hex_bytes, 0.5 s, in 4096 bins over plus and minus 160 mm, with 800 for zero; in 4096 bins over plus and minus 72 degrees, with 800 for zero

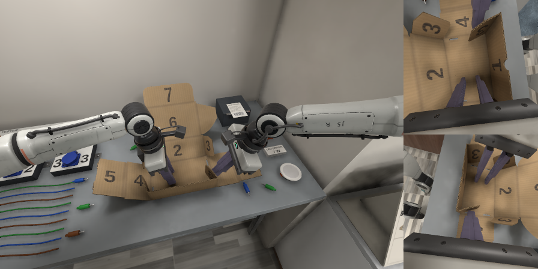R 45 500 321, -43 90 7, -19 -16 97, 0. L -102 529 325, 17 99 4, 22 0 -98, 30. Base. Camera 545, 0 72 70, 100 0 0

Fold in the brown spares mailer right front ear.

83F8ED77E8387AA809AFF800800800800800800C39800800800
